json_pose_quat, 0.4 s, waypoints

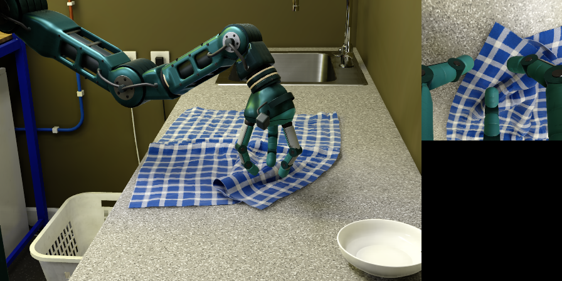R 318 -573 986, 0 1 -100, -16 99 1, 44, tips 0 -33 153, 25 15 153, -25 14 152. Camera -425 -1362 1432, 57 75 -34, 79 -62 -3
{"arm": {"position": [0.318, -0.573, 0.986], "rotation": [0.001, -0.079, 0.997, 0.007], "gripper": 0.044, "thumb": [0.000, -0.033, 0.153], "index": [0.025, 0.015, 0.153], "middle": [-0.025, 0.014, 0.152]}}

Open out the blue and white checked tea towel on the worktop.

{"arm": {"position": [0.315, -0.585, 0.975], "rotation": [0.001, -0.079, 0.997, 0.003], "gripper": 0.030, "thumb": [0.000, -0.026, 0.150], "index": [0.017, 0.010, 0.150], "middle": [-0.017, 0.010, 0.149]}}
